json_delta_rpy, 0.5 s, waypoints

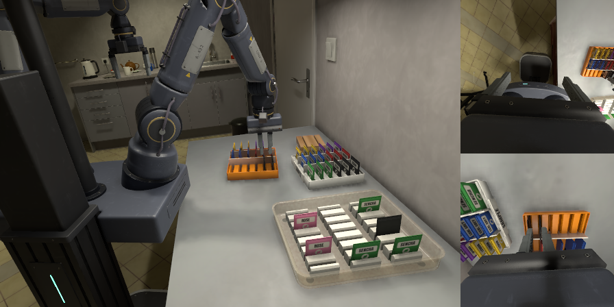R 269 -469 103, 0 0 -100, -10 99 0, 18. L 378 -1 381, 0 0 -100, 0 -100 0, 110. Base. Camera -605 -508 500, 89 17 -41, 13 -99 -11

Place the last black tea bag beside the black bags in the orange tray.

{"right": {"position": {"x": -109.5, "y": -96.5, "z": 5.0}, "rotation": {"roll": 0.3, "pitch": 0.1, "yaw": 32.3}}, "left": {"position": {"x": 0.0, "y": -0.7, "z": 0.0}, "rotation": {"roll": 0.0, "pitch": -0.1, "yaw": 0.0}}}
